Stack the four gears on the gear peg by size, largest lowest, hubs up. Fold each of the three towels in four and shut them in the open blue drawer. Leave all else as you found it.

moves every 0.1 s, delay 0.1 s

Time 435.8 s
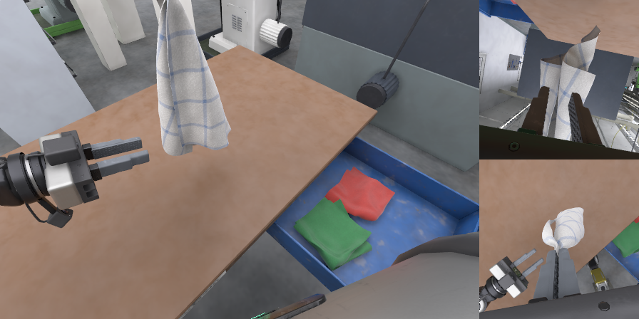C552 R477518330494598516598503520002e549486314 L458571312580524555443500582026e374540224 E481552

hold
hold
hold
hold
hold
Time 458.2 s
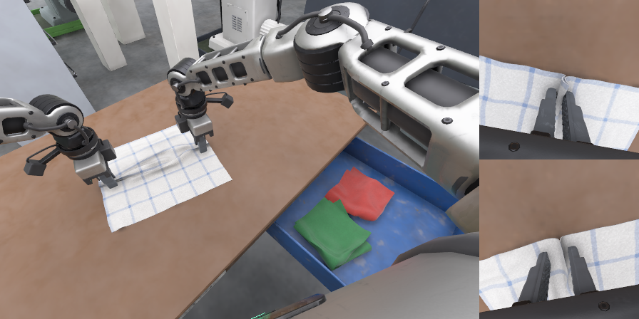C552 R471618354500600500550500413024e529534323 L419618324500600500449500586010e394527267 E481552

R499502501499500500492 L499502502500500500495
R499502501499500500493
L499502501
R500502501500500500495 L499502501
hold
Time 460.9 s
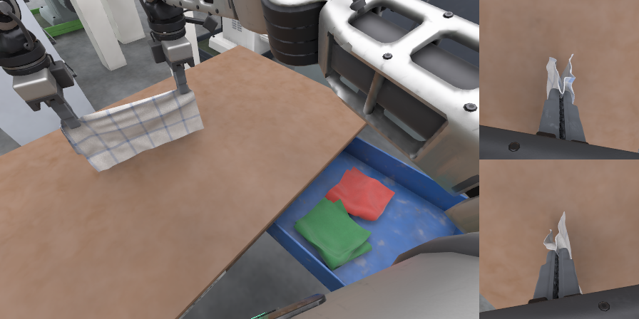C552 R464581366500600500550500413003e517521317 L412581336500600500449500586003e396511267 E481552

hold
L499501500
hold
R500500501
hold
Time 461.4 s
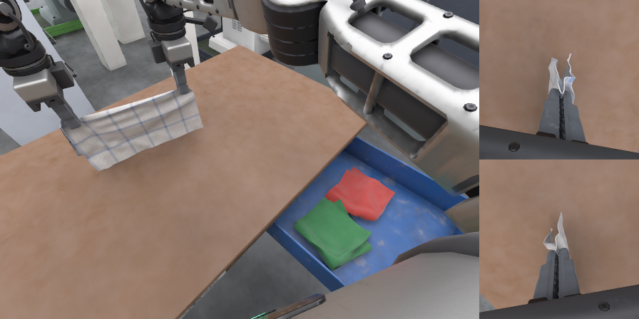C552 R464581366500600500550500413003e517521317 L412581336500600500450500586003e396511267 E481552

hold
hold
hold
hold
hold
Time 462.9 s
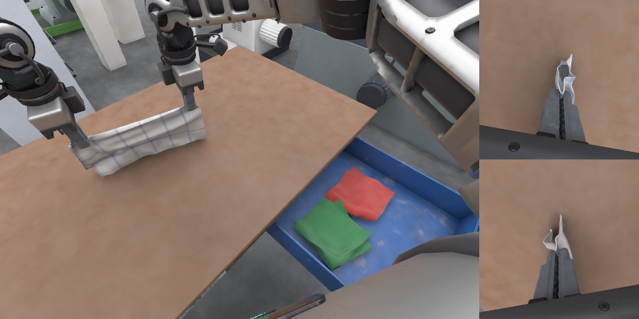C552 R469589358496600506550507414003e531517323 L417589327496600506450493586003e392511262 E481552

R516526472504500502500 L515526472504500503500e494499492
R516525473504500502500 L515526473504500502500e495505495
R515525475503500502500 L514524475503500501500e492514494
R514524476502500501500 L513524476502500501500e494514496
R513522477501500501500 L513522478502500501500e497511499
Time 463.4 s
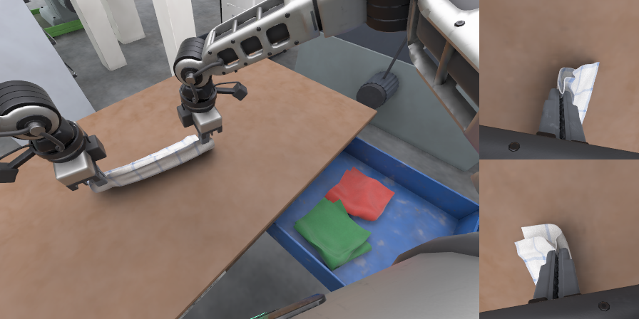C552 R477603344492599513550515415003e544515325 L425603313493599513450485585003e388514258 E481552

R513521479 L513521478e498514500
R511520480501500500500 L511520479e496519498
R510518482501500500500 L509518482e497520498
R508514485e506509501 L508514486e499512501
R506510490e508513502 L506510489501500501500
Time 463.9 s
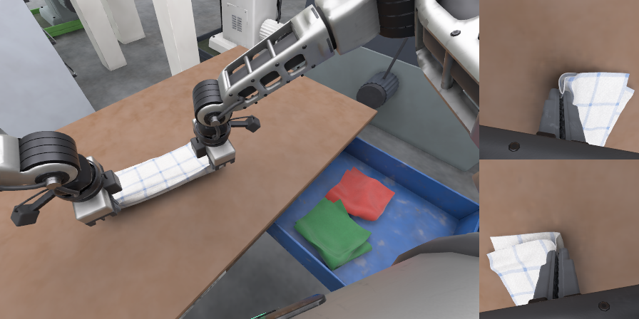C552 R483613333491599515550517415003e547517325 L431613303492599514450483585003e386522257 E481552

R504506494500500500526e505509501 L504506493501500501525
R502504497e502504500 L502504497
Re500501500
hold
R501500499 L501500499
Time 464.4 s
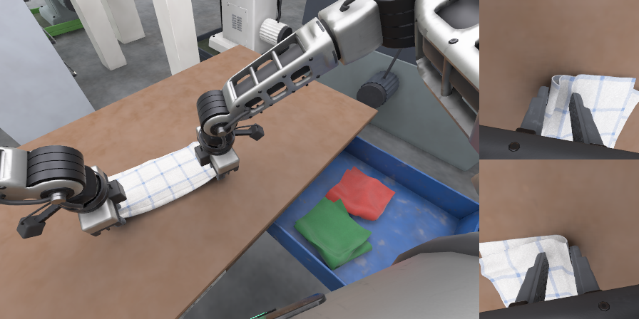C552 R485615331491599515550517415029e549521326 L433615300491598515450482585028e386524258 E481552

R502500496 L502501496
R504498493 L503499494
R506493490 L505494490
R506487488500501500503 L506488489
R501481490500505500500 L502477490499500499500
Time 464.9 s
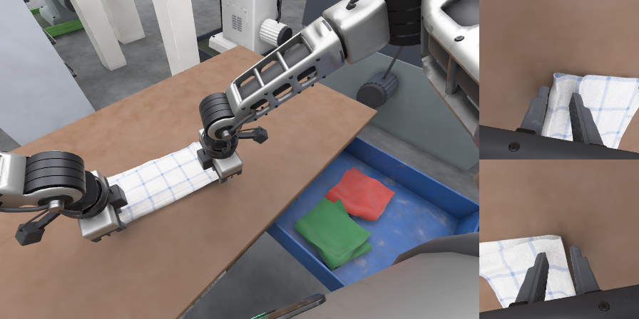C552 R487614327491599515549517415029e551520326 L434614297491598515450482585028e386524257 E481552

R495478494499510500511 L496467493497500498500
R486480498498516500500 L487457498495500497500
R480484501497522499511 L480452501493501496500
R476490502497526499500 L473452499492502496500
R475494501497528499510 L467457494492503496514
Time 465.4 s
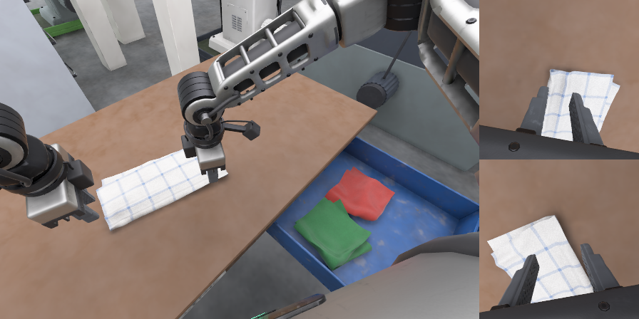C552 R481604325496599514524514404054e548515325 L428593295496600508451491586028e381514247 E481552

R474495501497528500500 L463465485494505497500e487492459
R474495501497528500500 L460473477496507499514e487498454
R474495501497529500500 L462481472498509500500e489506452
R474495500497529501500 L466488472499509500500e492511455
R473495501497528502500 L475493479499507500500
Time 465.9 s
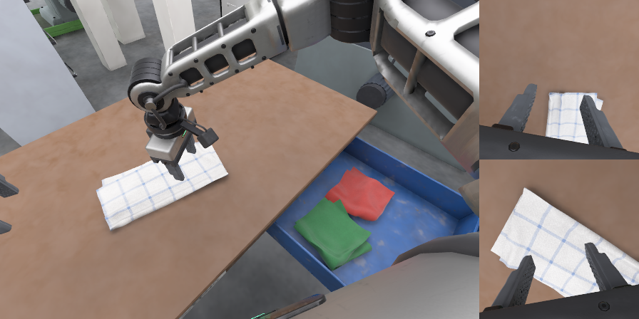C552 R467601326502600508471508405064e533517323 L409577284500600501461500592056e374512224 E481552

R474495501498528502500 L484496487499504501500
R476499501498528502500 L492499494500502501500
R480504501498528502500
R485509500498526502500 L499500500
R491513500498522502500
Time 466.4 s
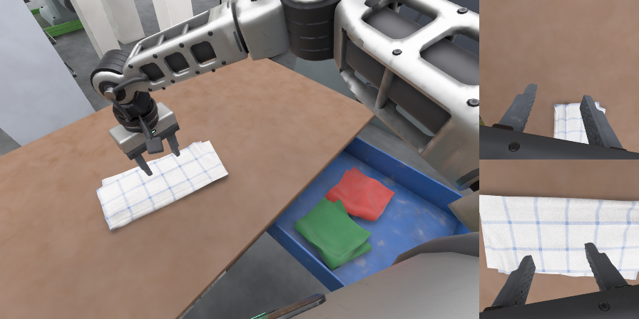C552 R454601326502600502427503432064e522521320 L403576279500600500467500594056e373516213 E481552

R496513500499516501500
R499510500499511501500
R500506500
R500502501
hold
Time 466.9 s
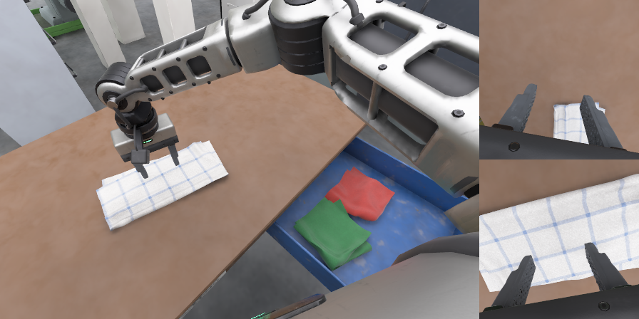C552 R453606326500600499413500450064e520525319 L403576279500600500466500594056e373516213 E481552

hold
R500505499
R499511499
R499519499
R498524499
R498522499
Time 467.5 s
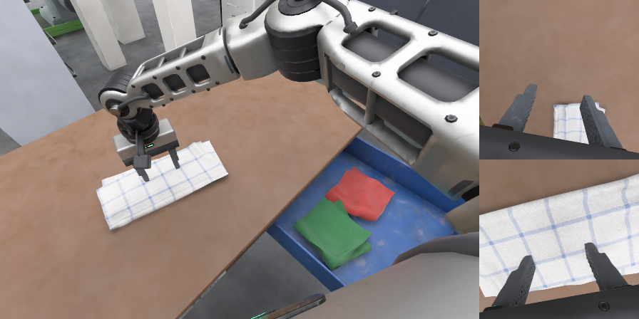C552 R452610325500600500414500450064e519528319 L403576279500600500466500594056e373516213 E481552

R499517499
R500511500
R500506500501500500490
R500503501
R500503501500500500490
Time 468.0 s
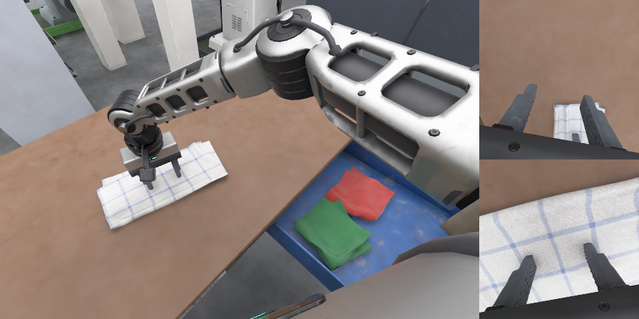C552 R452618325500600500414500450054e517533317 L403576279500600500466500594056e373516213 E481552

R500503501
R500503501500501500490
R500503501500501500490
R500503501500500500490
R500503501499500500490
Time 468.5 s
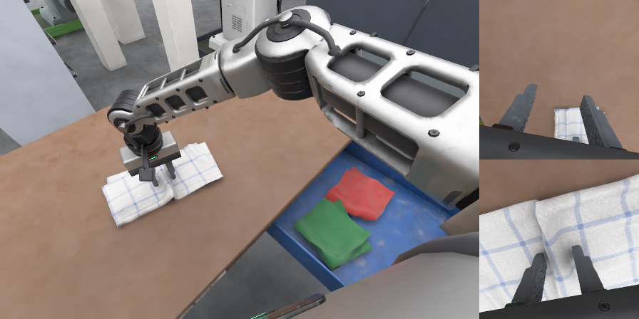C552 R451618326500600500413500450034e517533317 L403576279500600500466500594056e373516213 E481552

R500503501499500499490
R499503502500500500490
R499503501500500500493
R500503501500500500493
R500503502
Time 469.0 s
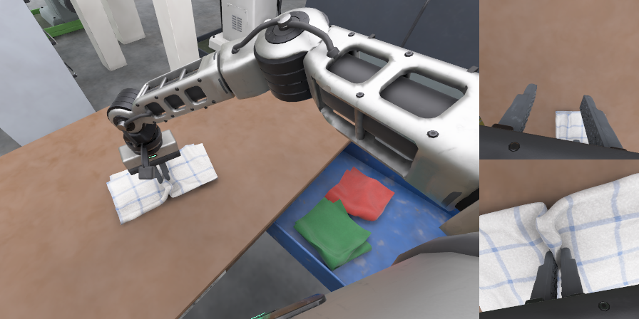C552 R451618327500600500413500450007e516534317 L403576279500600500466500594056e373516213 E481552

hold
R500503501500500500495
R500503501
hold
hold
R501497500
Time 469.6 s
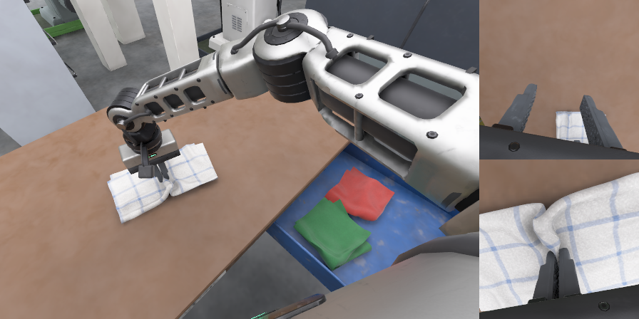C552 R451618327500600500413499450003e516534317 L403576279500600500466500594056e373516213 E481552

R501490500
R500478499
R500468498
R501459498e505471503
R501453498
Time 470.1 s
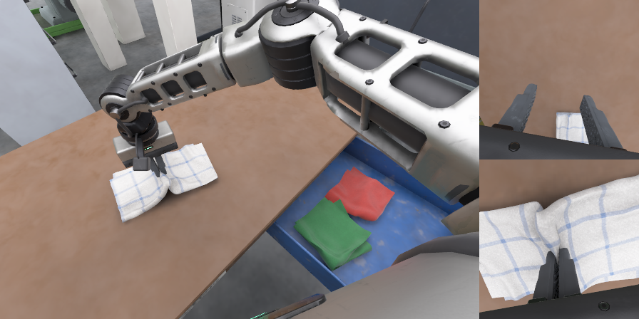C552 R451610327500600500413500450003e518528318 L403576279500600500466500594056e373516213 E481552

R502450498
R502452498
R501457498
R501464498
R501474499
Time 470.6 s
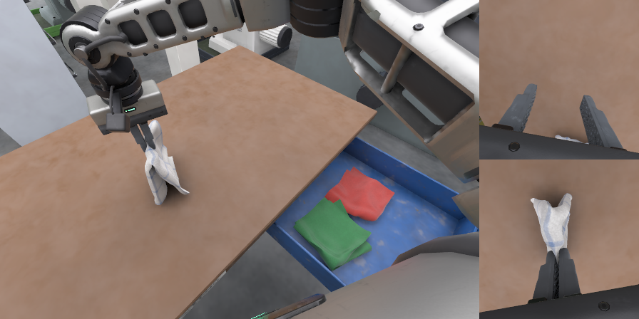C552 R452585326499600500413500450003e522513319 L403576279500600500466500594056e373516213 E481552

R500483500
R500492500
hold
hold
hold
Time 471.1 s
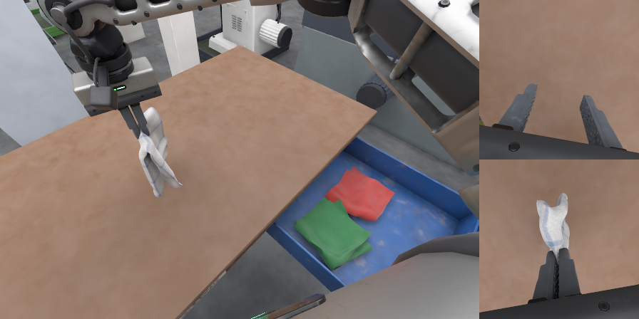C552 R452576325500600500413500450003e523509318 L403576279500600500466500594056e373516213 E481552

hold
hold
hold
hold
B499500496
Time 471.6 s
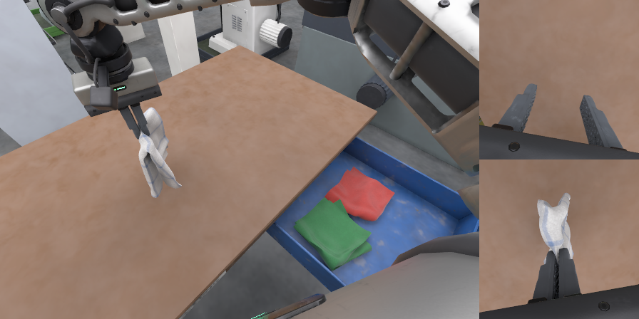C552 R452577325500600500413500450003e523509318 L403576279500600500466500594056e373516213 E481552

B497500483
B496500465
B494500449
R501500501 L501500501 B493500439
L501500501 B492501437
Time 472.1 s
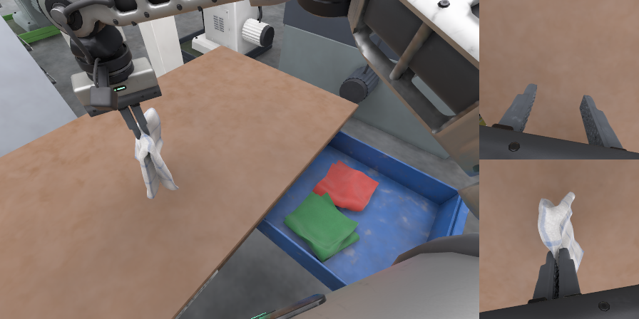C552 R452577325500600500413500450003e523509318 L403576279500600500466500594056e373516213 E481552

R501499500 B492501440
B494500450
B496500465
R499500500 B498500483
L499500499
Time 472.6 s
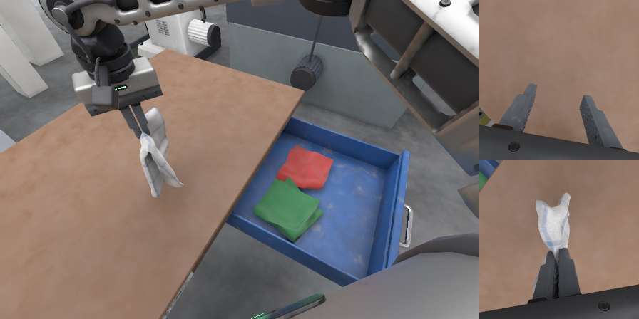C552 R452576325499600500413499450003e523509318 L403576279500600500466500594056e373516214 E481552

R498500499 L499500498
hold
hold
hold
hold
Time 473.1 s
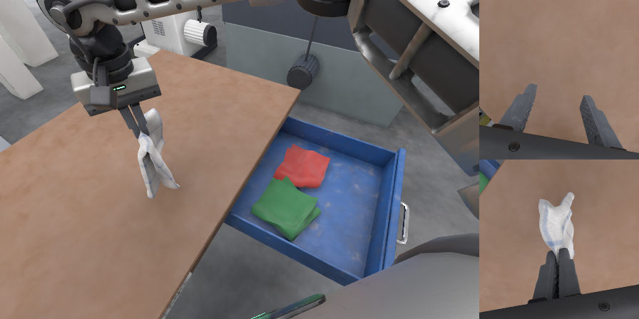C552 R452576325500600500413500450003e523509318 L403576279500600500466500594056e373516213 E481552

hold
hold
hold
hold
hold
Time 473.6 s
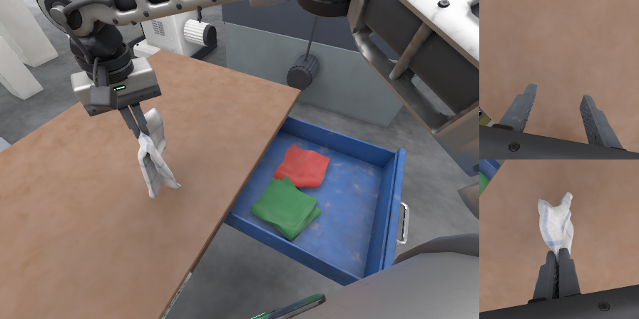C552 R452576325500600500413500450003e523509318 L403576279500600500466500594056e373516213 E481552

hold
hold
hold
hold
hold
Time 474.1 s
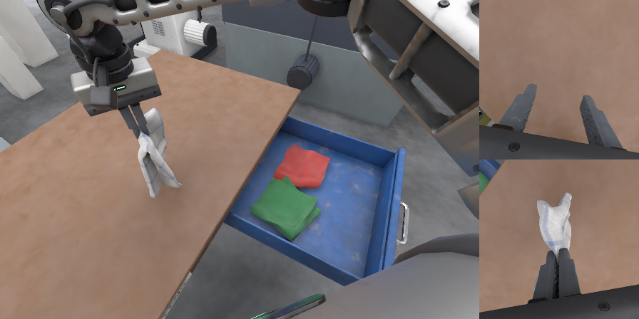C552 R452576325500600500413500450003e523509318 L403576279500600500466500594056e373516213 E481552

hold
hold
hold
hold
hold
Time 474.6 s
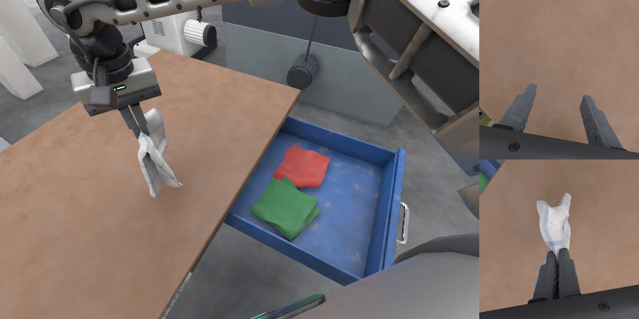C552 R452576325500600500413500450003e523509318 L403576279500600500466500594056e373516213 E481552

hold
hold
hold
hold
hold
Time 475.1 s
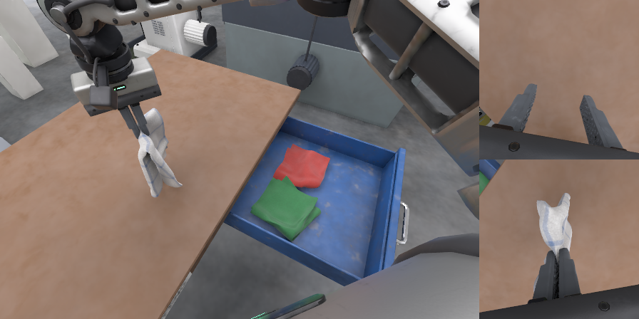C552 R452576325500600500413500450003e523509318 L403576279500600500466500594056e373516213 E481552

hold
hold
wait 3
R506500502500499500500
R513500505
R524500509500497500500
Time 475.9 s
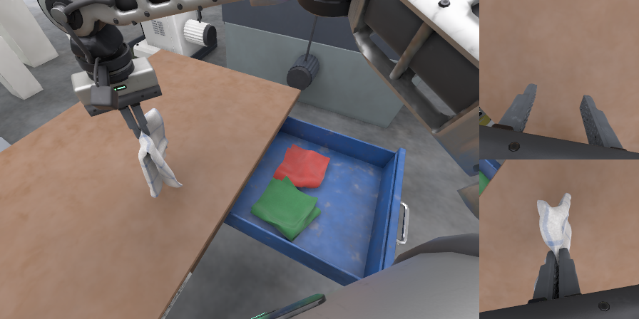C552 R453576325500600500414500449003e524509318 L403576279500600500466500594056e373516213 E481552

R533501512500496500500
R544501516500495500500
R553501520500493500500
R559501522499492500500
R562502522499492499500
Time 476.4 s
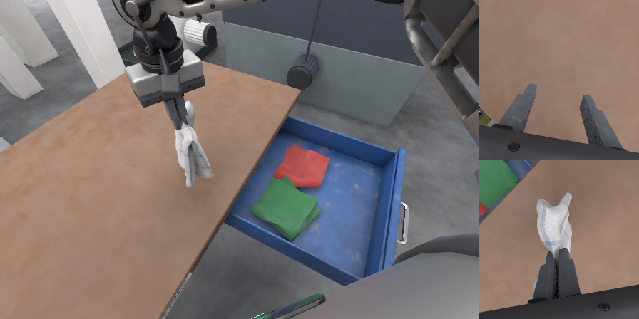C552 R472577333499600500418499442003e543508323 L403576279500600500466500594056e373516213 E481552

R563502522500492499500
R563502523500492499500e553501492
R563501523500492500500
R562501522500493500500
R562502523500493499500
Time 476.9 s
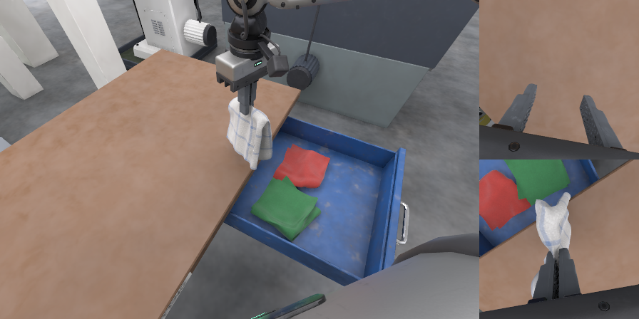C552 R506578346499600500428499430003e573509321 L403576279500600500466500594056e373516213 E481552

R562502523500492499500
R563502523500493499500e536506481
R563502523500493500500e531505481
R562501523500493500500
R562501522500493499500
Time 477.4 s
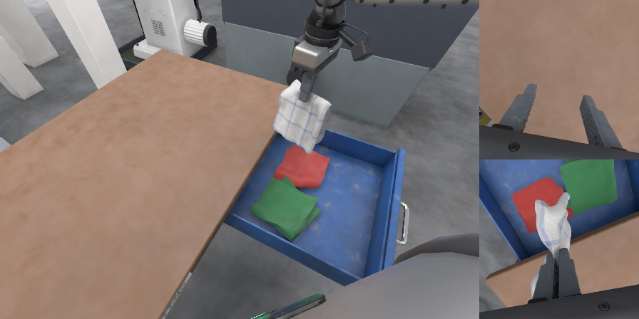C552 R539579358499600500438500422003e594513312 L403576279500600500466500594056e373516213 E481552

R562501522500493499500
R562502522500493500500
R560505521500494500500
R557509517501494499500
R550516510501495499500
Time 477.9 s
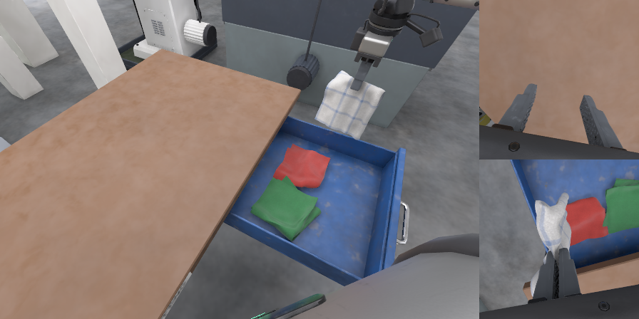C552 R573580370499600499448499415003e602518305 L403576279500600500466500594056e373516213 E481552

R542523504501496500500e506506495
R533532496501497500500
R525538490501498499500
R516542483501499499500
R508541479502500499500
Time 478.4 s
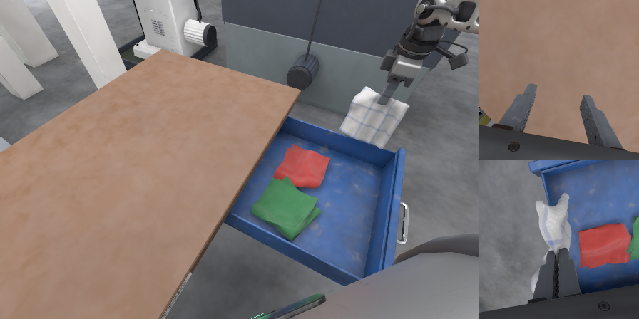C552 R594594371500600500453500412003e607523302 L403576279500600500466500594056e373516213 E481552

R501539476504500498500
R495536475504500498500
R490533474505500497500
R487530474505500497500
R486528473505500498500
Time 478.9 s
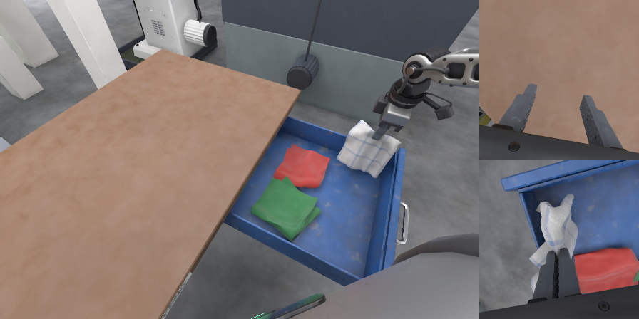C552 R594615359504600507453508412003e613528294 L403576279500600500466500594056e373516213 E481552

R485527473505500498500
R485526473505500498500
R485525474504500498500
R487524474503500498500
R487523476
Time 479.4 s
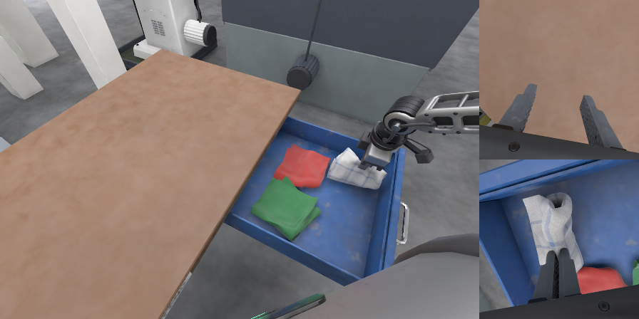C552 R586629344508598516454518413003e615530290 L403576279500600500466500594056e373516213 E481552

R487522477502500499500e498509501
R488521478e497511503
R489520478
R490517481
R491514484
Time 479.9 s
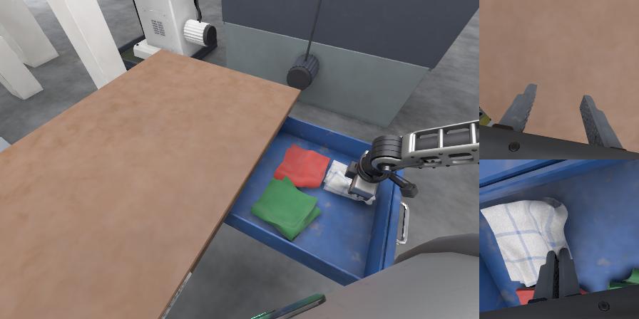C552 R580641332510598518454521414003e614535292 L403576279500600500466500594056e373516213 E481552

R493512487
R495509491
R497505494500499500525
R499502497
hold
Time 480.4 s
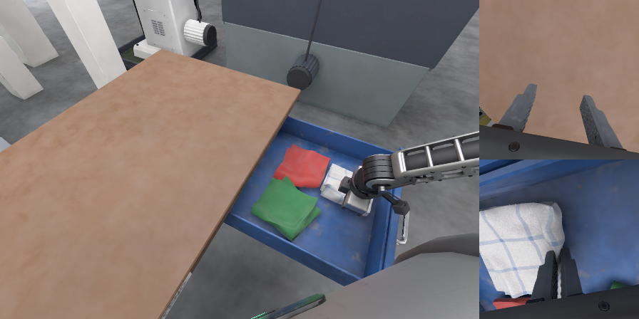C552 R576647325510598519454521413021e612537294 L403576279500600500466500594056e373516213 E481552

hold
R500500500
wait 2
R498500497
R496499493
R494497488
R493492486
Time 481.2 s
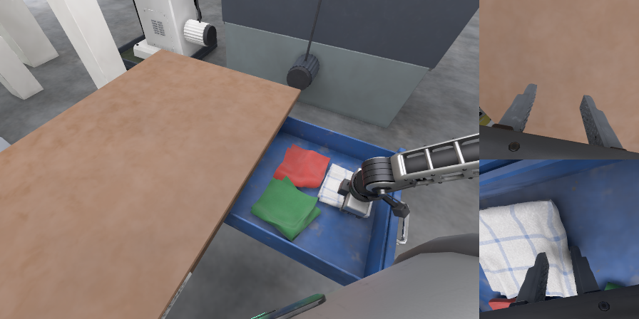C552 R575647324510598518455521413028e612538294 L403576279500600500466500594056e373516213 E481552

R493482488499501501500
R496470494498500501500
R500458501495500502500
R505450506493500504500
R513452508492500508500
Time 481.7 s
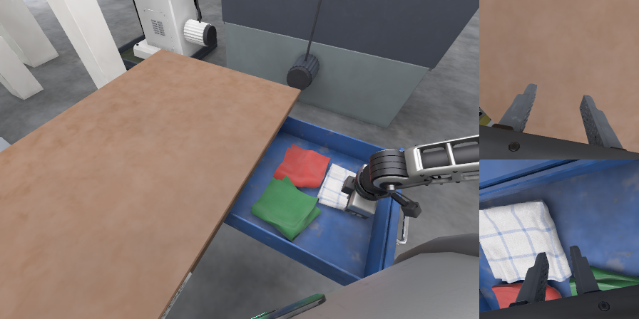C552 R573634319508599515454517413028e617533286 L403576279500600500466500594056e373516213 E481552

R521460506493500511495
R533476501497499513500
R544492494501499515497
R553505486504500514500
R557512479505500510500e503495458
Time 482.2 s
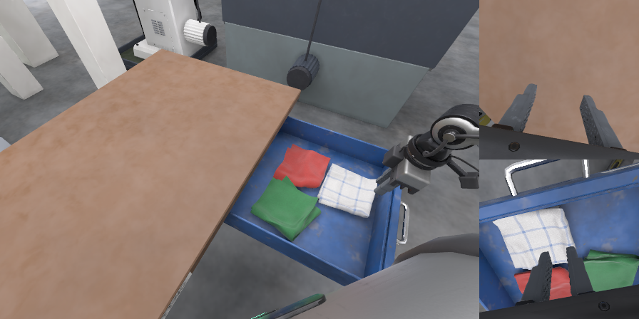C552 R587617320488599507454501411020e625526263 L403576279500600500466500594056e373516213 E481552

R556515476504500506500e501501465
R550518476
R538528480
R526538486500499500500
R511542494
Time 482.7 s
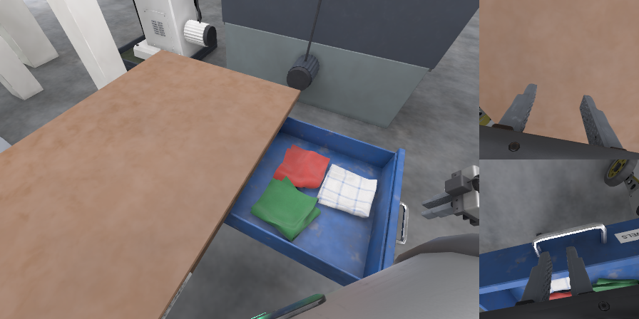C552 R614627309477597512453500412020e626526248 L403577279500600500466500594056e373516213 E481552

R501540500e499509537
R497528502e497502534
R497516501
R498506502
hold
